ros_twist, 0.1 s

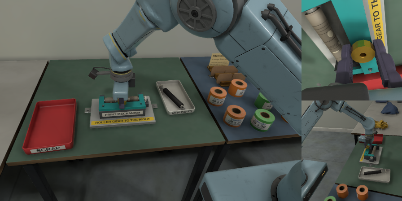R 465 406 74, 0 0 -100, -99 12 0, 28. Camera -63 432 510, 75 -18 -64, -18 -98 7

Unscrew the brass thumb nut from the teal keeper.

twist: {linear: {x: -0.003, y: 0.027, z: 0.000}, angular: {x: 0.00, y: 0.00, z: 2.26}}
gripper: {position: 0.018}
